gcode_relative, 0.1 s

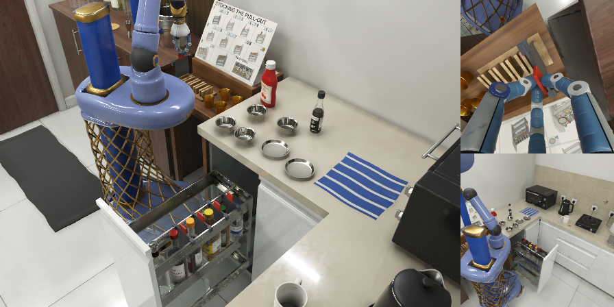R -21 392 581, -1 0 -100, -18 98 0, 7, tips 0 -9 147, 12 7 147, -10 5 147. Base. Camera 980 -1163 1480, -33 69 -65, 90 43 1

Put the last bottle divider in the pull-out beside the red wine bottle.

G91 G1 X0.0 Y0.0 Z0.0 A0.0 B0.0 C0.0 S5.1
M100 (middle) 0.9 -0.8 0.1
